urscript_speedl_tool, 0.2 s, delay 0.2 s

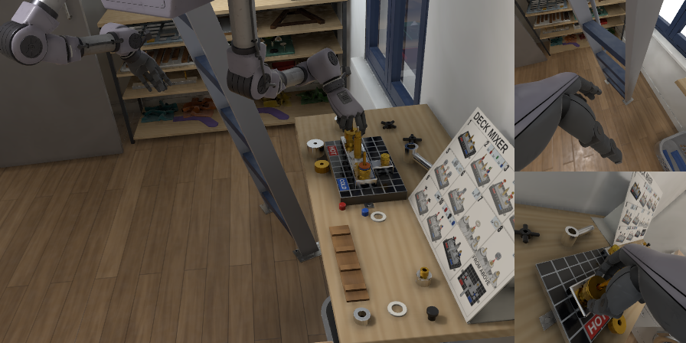R 211 777 1331, 1 100 1, 55 1 -83, 38, tips 15 19 124, 23 72 125, 5 71 124, -12 43 56, -28 40 51. L -364 649 1503, 48 84 -25, 9 -32 -94, 96, tips 15 12 123, 26 -105 124, 5 -106 125, -16 -106 122, -40 -102 103. Base. Camera 867, -5 56 83, 100 10 0

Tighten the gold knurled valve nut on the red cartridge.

speedl(in_tool([0.001, 0.003, -0.002, -0.01, -0.02, 0.05]), a=5) # right
rq_move(194) # right
set_thumb([-0.008, 0.010, -0.003]) # right
set_index([0.000, 0.000, 0.000]) # right
set_middle([0.000, -0.011, 0.002]) # right
set_ring([0.000, 0.000, 0.000]) # right
set_little([0.000, 0.000, 0.000]) # right
speedl(in_tool([0.000, 0.000, 0.000, 0.00, 0.00, 0.00]), a=5) # left
rq_move(0) # left
set_thumb([0.000, 0.000, 0.000]) # left
set_index([0.000, 0.000, 0.000]) # left
set_middle([0.000, 0.000, 0.000]) # left
set_ring([0.000, 0.000, 0.000]) # left
set_little([0.000, 0.000, 0.000]) # left
set_base([0.000, 0.000, 0.00])
